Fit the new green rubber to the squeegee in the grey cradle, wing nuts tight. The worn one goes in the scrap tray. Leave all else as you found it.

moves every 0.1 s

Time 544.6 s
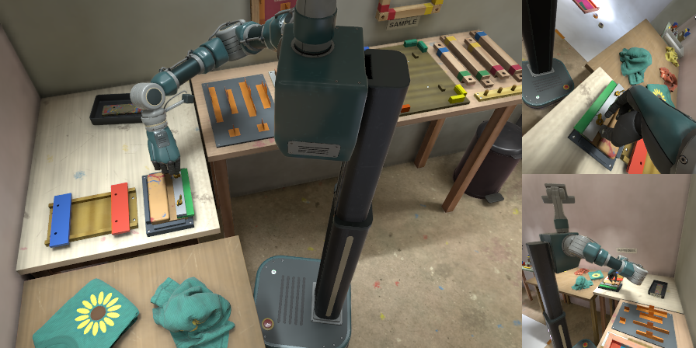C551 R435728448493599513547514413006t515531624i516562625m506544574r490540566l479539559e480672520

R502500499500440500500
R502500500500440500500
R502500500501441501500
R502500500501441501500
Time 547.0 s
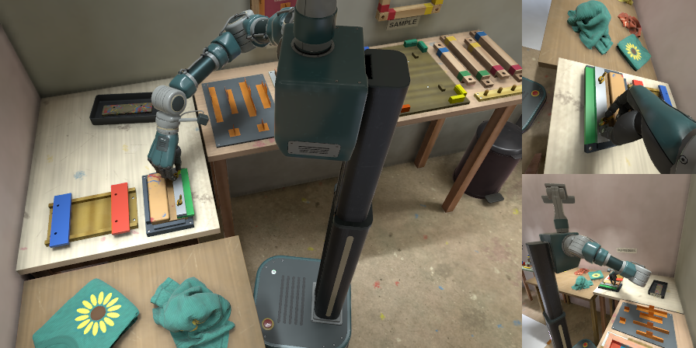C551 R435734448507599513460515409007t515531624i515563626m506544574r490540566l479539559e487669527

R500500499500554501500
R500499500500555501500
R500499500500557500500i499499499
R500493500500540500500i499498499
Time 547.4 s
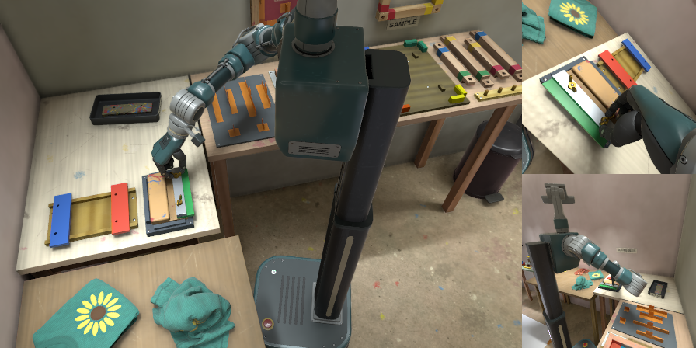C551 R435734447514599505409514462008t516531624i515563625m506544575r490540566l479539559e496679524

R500483499501511501500t500501500
R500481499501479501500t499501500
R502488498501456500500
R502495498500445500500i500500501
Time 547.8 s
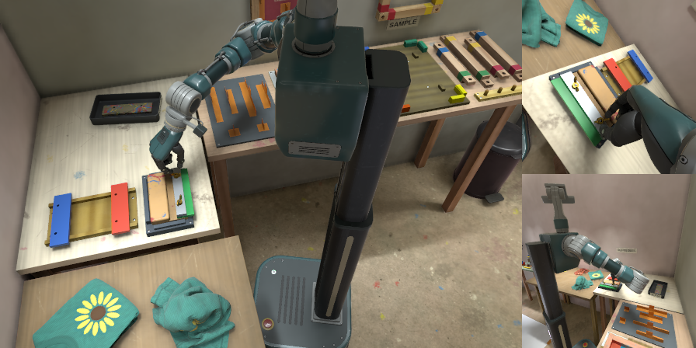C551 R435729448511599510426515434006t515532624i515561625m506544574r490540566l479539559e494675526

R502497497499442501500e476465509
R501498497499443501500i500501500e469461504
R501498499500444501500
R501499498500444500500
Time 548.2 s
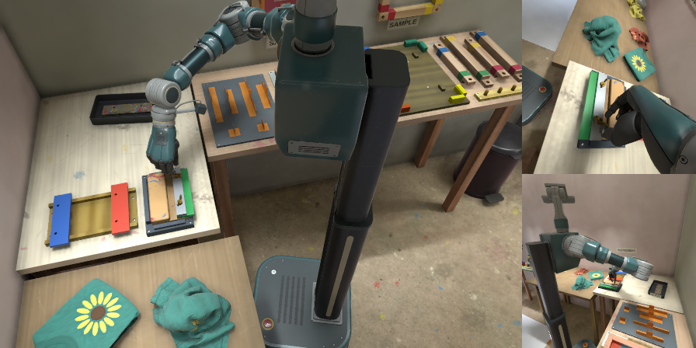C551 R435728448501599515485515402006t515531624i516562625m506544574r490540566l479539559e483663528

R503500498500443500500
R502499498500442500500e470496478
R502499499500441500500
R502500500500440500500
